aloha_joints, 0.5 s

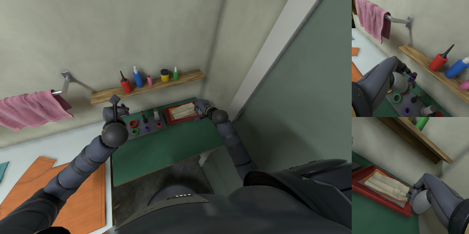R joints 0 18 -2 109 18 -46 5, 559 -249 77, 40 10 -91, 91 6 41, 0, tips 21 44 80, 18 48 124, 6 44 74, -10 40 66, -23 39 59. L joints 27 30 -49 132 -17 -99 129, 523 138 235, 73 -37 -57, -46 -89 0, 6, tips 15 -32 124, 16 -61 125, 7 -45 62, -10 -42 56, -22 -42 51. Torso joints 729. Base. Camera 122 -17 651, 58 -14 -81, -23 -97 0
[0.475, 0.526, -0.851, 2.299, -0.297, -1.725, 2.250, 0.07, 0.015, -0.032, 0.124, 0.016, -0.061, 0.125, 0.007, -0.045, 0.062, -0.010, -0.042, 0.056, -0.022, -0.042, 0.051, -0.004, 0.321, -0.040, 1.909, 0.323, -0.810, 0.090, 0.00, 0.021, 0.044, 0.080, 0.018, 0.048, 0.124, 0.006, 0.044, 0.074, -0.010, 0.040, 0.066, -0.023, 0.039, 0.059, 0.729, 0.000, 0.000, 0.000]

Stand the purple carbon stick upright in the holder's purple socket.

[0.409, 0.397, -0.987, 2.125, -0.510, -1.723, 2.377, 0.00, 0.016, -0.040, 0.121, 0.017, -0.053, 0.123, 0.007, -0.045, 0.062, -0.010, -0.042, 0.056, -0.022, -0.042, 0.051, -0.003, 0.321, -0.040, 1.909, 0.323, -0.810, 0.090, 0.00, 0.022, 0.044, 0.081, 0.018, 0.047, 0.124, 0.006, 0.044, 0.075, -0.010, 0.040, 0.067, -0.023, 0.039, 0.060, 0.729, 0.000, 0.000, 0.000]
